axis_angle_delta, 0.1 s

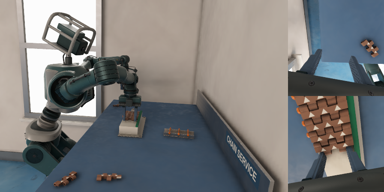R 350 -193 59, 1 2 -100, 96 -27 1, 47. L 378 372 113, 0 0 -100, -44 -90 0, 64. Base. Camera 186 -1324 446, 20 95 -23, 98 -19 5

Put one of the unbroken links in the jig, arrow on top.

right position: 0.1 0.0 -0.1; gripper: 5.7
left position: 0.0 0.0 0.0
